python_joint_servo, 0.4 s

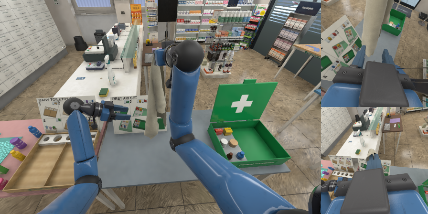R joints -18 55 123 -3 -108 0, 629 -44 1444, 91 25 -34, 26 -96 -1, 2. L joints 12 30 107 65 -108 -46, 585 130 1176, 27 -82 -50, -95 -31 0, 50. Torso joints 716. Base. Camera 113 -6 1647, 73 -6 -68, -8 -100 0
right.servo_j([-0.322, 0.967, 2.145, -0.052, -1.890, 0.007])
right.gripper.move(0.002)
left.servo_j([0.217, 0.517, 1.871, 1.130, -1.885, -0.795])
left.gripper.move(0.050)
torso.move(0.716)
base.move(0.000, 0.000, 0.000)

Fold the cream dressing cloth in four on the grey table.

right.servo_j([-0.323, 0.967, 2.145, -0.054, -1.890, 0.007])
right.gripper.move(0.000)
